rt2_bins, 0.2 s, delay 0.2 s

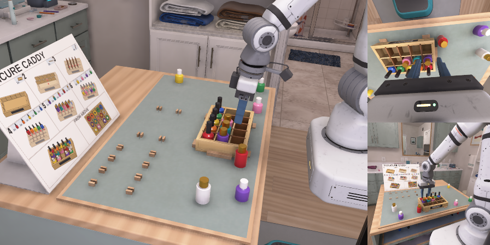R 387 147 137, 10 0 -99, 1 100 0, 41. Base. Camera 336 1026 601, 20 -84 -50, -97 -25 4

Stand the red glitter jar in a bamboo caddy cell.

0 123 138 118 128 134 128 159 128 128 128
